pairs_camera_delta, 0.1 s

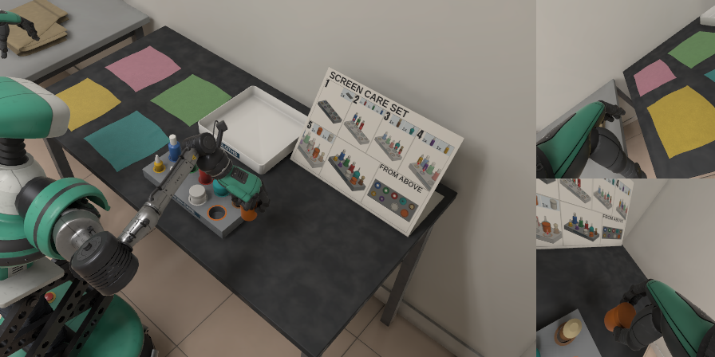R -49 64 1275, 1 66 75, 97 19 -18, 35, tips 15 21 124, 24 71 125, 6 71 125, -10 43 56, -22 42 51. L -767 -412 1568, -1 66 75, -56 62 -55, 96, tips 15 12 123, 21 -106 124, 4 -106 125, -13 -107 122, -28 -104 102. Base. Camera 1124, 1 -66 -75

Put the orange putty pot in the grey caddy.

R: position x=-42 y=-12 z=+10 rotation rx=-0.1 ry=+0.2 rz=+1.0 grip=-15 thumb thumb_x=+2 thumb_y=+15 thumb_z=-3 index index_x=-1 index_y=-8 index_z=-2 middle middle_x=+0 middle_y=-7 middle_z=-2 ring ring_x=+0 ring_y=+0 ring_z=+0 little little_x=+1 little_y=+0 little_z=+0 | L: position x=+0 y=+0 z=+0 | base forward=+0 left=+0 turn_left=+0.0
